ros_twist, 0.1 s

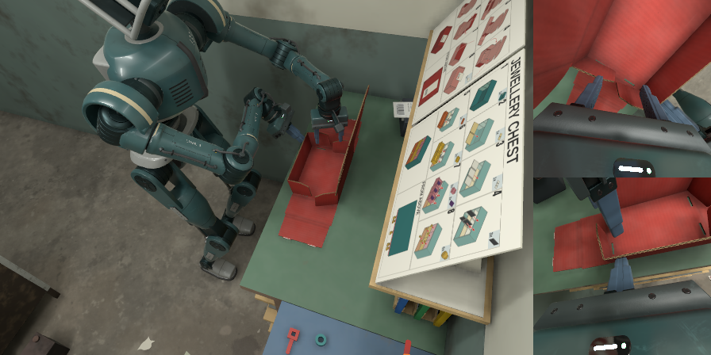R 392 130 62, 71 -1 -70, -1 -100 0, 0. L 486 140 78, 2 0 -100, -93 -36 -2, 66. Base. Camera 676 -691 1041, -28 52 -81, 93 34 -11

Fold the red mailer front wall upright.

right_twist: {linear: {x: 0.022, y: 0.009, z: 0.005}, angular: {x: 0.00, y: 0.00, z: 0.00}}
right_gripper: {position: 0.000}
left_twist: {linear: {x: 0.002, y: -0.002, z: 0.009}, angular: {x: -0.01, y: 0.25, z: -0.25}}
left_gripper: {position: 0.066}
cmd_vel: {linear: {x: 0.000, y: 0.000}, angular: {z: 0.00}}
